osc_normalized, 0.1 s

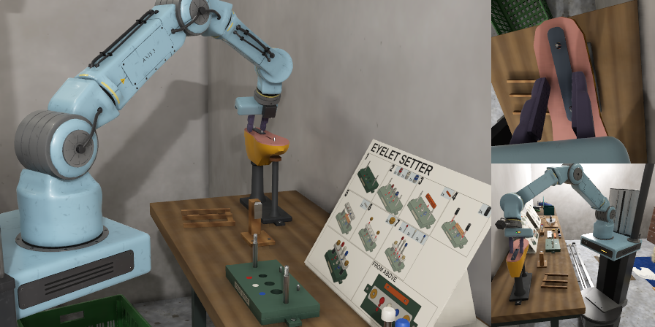R 740 119 1023, 23 41 -88, 87 -49 0, 26. Base. Camera -543 -1035 1341, 71 67 -24, 69 -73 1

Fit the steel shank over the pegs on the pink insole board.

[0.000, 0.000, 0.000, 0.000, 0.000, 0.000, 0.29, 0.000, 0.000, 0.000]
